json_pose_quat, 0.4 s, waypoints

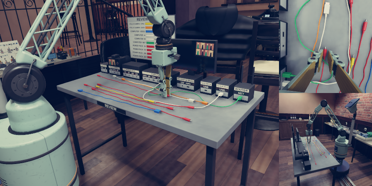R 664 -197 28, 0 0 -100, -100 2 0, 19. Base. Camera -251 -874 466, 67 65 -36, 67 -74 -8
{"arm": {"position": [0.664, -0.197, 0.028], "rotation": [0.001, -0.701, 0.713, -0.001], "gripper": 0.019}, "base": [0.000, 0.000, 0.000]}

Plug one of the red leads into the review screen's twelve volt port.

{"arm": {"rotation": [0.000, -0.701, 0.713, 0.000], "gripper": 0.000}}
